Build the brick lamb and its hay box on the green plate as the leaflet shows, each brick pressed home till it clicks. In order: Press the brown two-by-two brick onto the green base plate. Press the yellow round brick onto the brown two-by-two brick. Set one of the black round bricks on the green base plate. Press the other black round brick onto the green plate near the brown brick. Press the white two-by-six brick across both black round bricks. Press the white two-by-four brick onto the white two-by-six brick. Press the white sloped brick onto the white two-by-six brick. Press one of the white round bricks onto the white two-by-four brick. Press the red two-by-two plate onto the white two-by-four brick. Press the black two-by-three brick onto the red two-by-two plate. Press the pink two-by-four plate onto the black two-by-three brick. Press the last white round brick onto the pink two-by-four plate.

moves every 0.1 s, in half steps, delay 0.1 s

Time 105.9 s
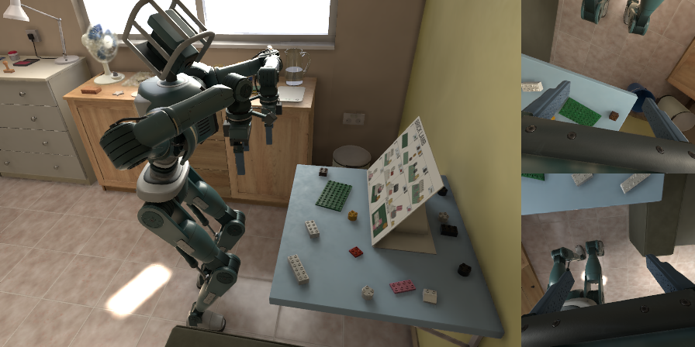C535 R482637457500600500494500400110e424592409 L502658530501600500506500600110e505615604

hold
B501499497
B503497490
B506495479
B509492468
B512488458
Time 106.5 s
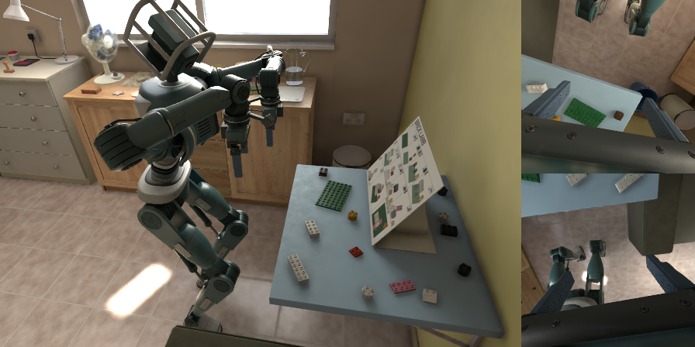C535 R480637453501600500490500401110e422592408 L503658525501600500510500600110e508615601

B514485450
B517484442
B519482434
B520480428
B521478423
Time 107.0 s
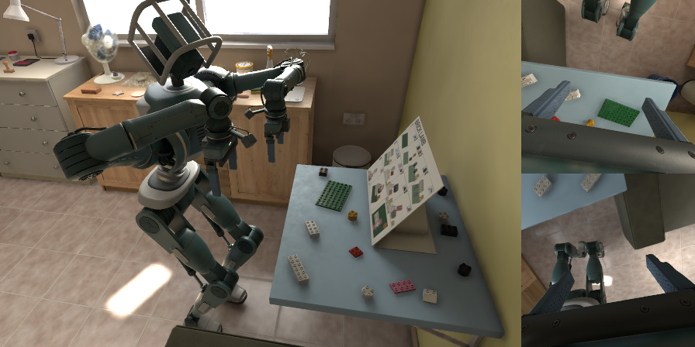C535 R469637431501600500469500405110e404592400 L506658497500600500530500595110e525615573

B522477420
B522476417
B522476417
B522477418
B522478421
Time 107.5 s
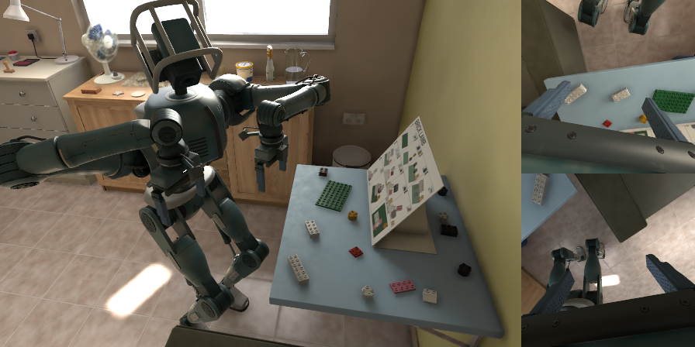C535 R446637406501600500443500418110e375592395 L500658458500600500557500582110e541615525

B521479424
B520480429
B518482435
B516484443
B513487452
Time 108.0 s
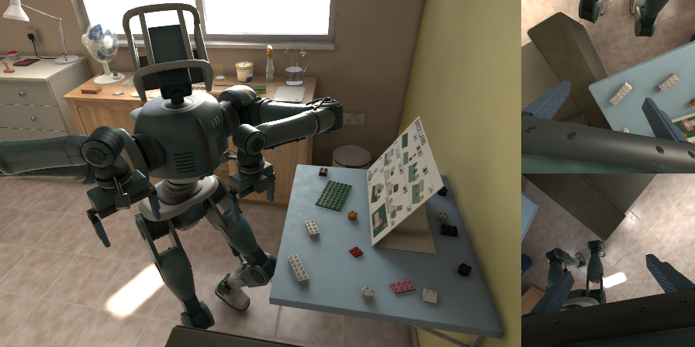C535 R420637390501600500423500436110e348592398 L486658426500600500576500565110e543615479

B511489461
B508492471
B505495481
hold
hold
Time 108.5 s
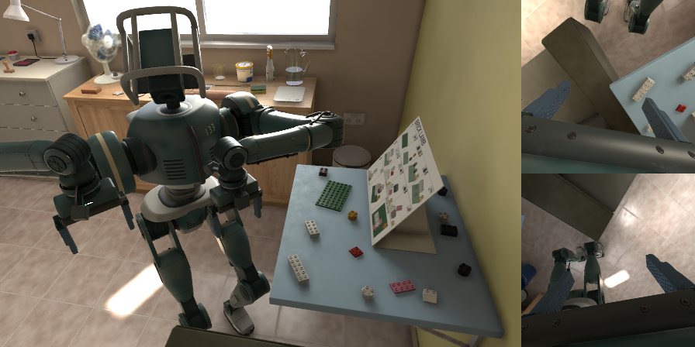C535 R407637385501600500417500445110e335592402 L477658413500600500583500556110e539615457

hold
hold
hold
hold
hold
L502488500500492500500
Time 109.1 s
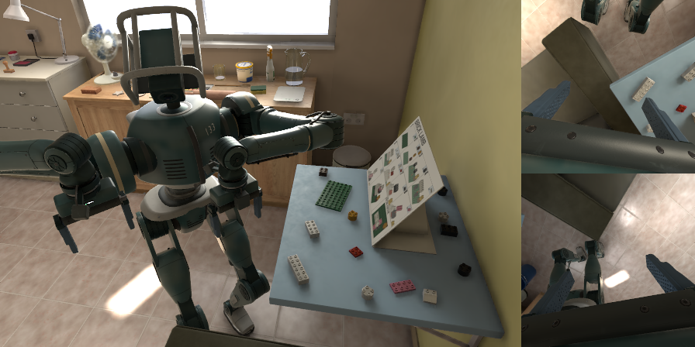C535 R408637385500600500417500445110e335592403 L478658414500600499583500556110e539615456

L504476503500482502500
L514460512502464502500
L529448523502450502500
L546446529501442504500
L557454537499440504500
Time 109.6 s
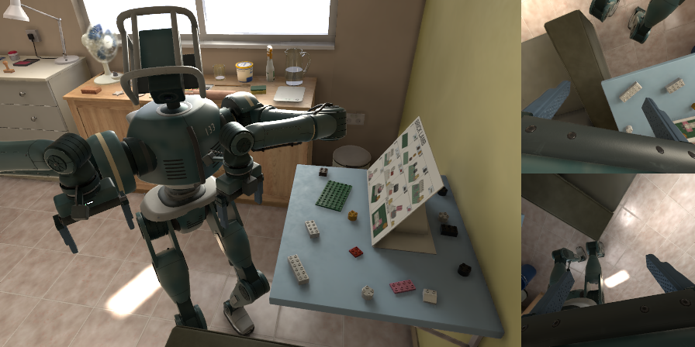C535 R408637385500600500417500445110e335592403 L482648417499600500564501577110e541610460

L568460541499438504500
L576464542499438504500
L585468542499438504500
L589472540499440504500e536494593
L593476537499440504500
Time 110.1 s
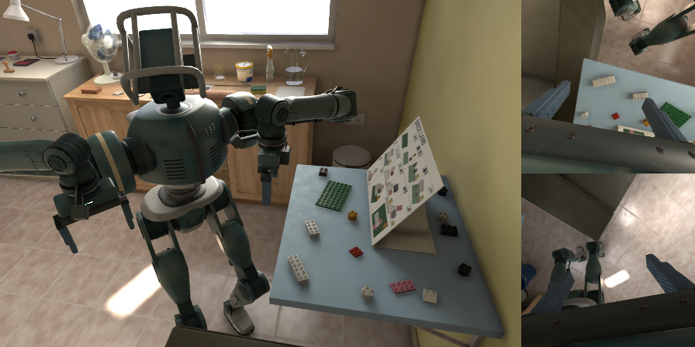C535 R408637385500600500417500445110e335592403 L502638427495600497512504599110e552607480

L598476536499438504500
L601478530498438502500
L603478524498438502500
L606480521498440502500
L609480517496440501500e504504555
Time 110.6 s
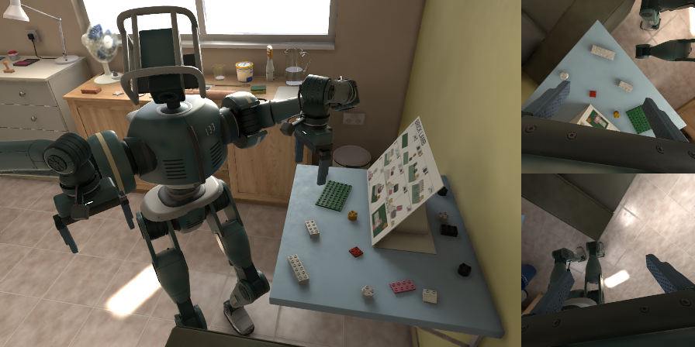C535 R408637385500600500417500445110e335592403 L528632435494599491457505590110e558609502

L609480513496438501500e498490552
L612480511496438499500e496488540
L611480513496438499500
L613482514496438499500
L613480514496438497500
